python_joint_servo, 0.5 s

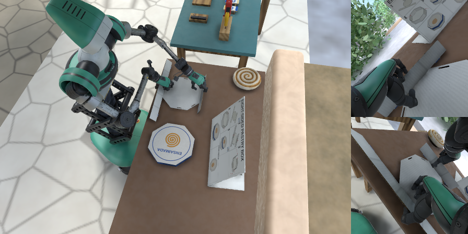R joints 50 8 -77 105 17 -88 60, 369 132 13, -10 -4 -99, 92 38 -11, 32, tips 16 16 107, 15 83 110, 6 44 74, -10 40 66, -22 39 60. L joints 50 43 -57 95 29 -44 37, 611 143 34, 24 -7 -97, -92 29 -25, 30, tips 16 -15 107, 16 -78 107, 6 -44 75, -10 -40 66, -21 -39 59. Torso joints 238. Base. Camera 764 -890 1405, -16 50 -85, 97 24 -5
right.servo_j([0.869, 0.144, -1.342, 1.825, 0.305, -1.542, 1.042])
right.gripper.move(0.032)
right.move_thumb(0.016, 0.016, 0.107)
right.move_index(0.015, 0.083, 0.110)
right.move_middle(0.006, 0.044, 0.074)
right.move_ring(-0.010, 0.040, 0.066)
right.move_little(-0.022, 0.039, 0.060)
left.servo_j([0.869, 0.758, -0.998, 1.666, 0.509, -0.774, 0.646])
left.gripper.move(0.030)
left.move_thumb(0.016, -0.015, 0.107)
left.move_index(0.016, -0.078, 0.107)
left.move_middle(0.006, -0.044, 0.075)
left.move_ring(-0.010, -0.040, 0.066)
left.move_little(-0.021, -0.039, 0.059)
torso.move(0.238)
base.move(0.000, 0.000, 0.000)

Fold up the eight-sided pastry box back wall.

right.servo_j([0.886, 0.185, -1.351, 1.858, 0.187, -1.453, 1.064])
right.gripper.move(0.031)
right.move_thumb(0.016, 0.016, 0.106)
right.move_index(0.016, 0.079, 0.108)
right.move_middle(0.006, 0.043, 0.074)
right.move_ring(-0.010, 0.040, 0.065)
right.move_little(-0.021, 0.039, 0.060)
left.servo_j([0.827, 0.770, -0.993, 1.692, 0.454, -0.751, 0.683])
left.gripper.move(0.027)
left.move_thumb(0.016, -0.016, 0.107)
left.move_index(0.017, -0.072, 0.107)
left.move_middle(0.006, -0.043, 0.075)
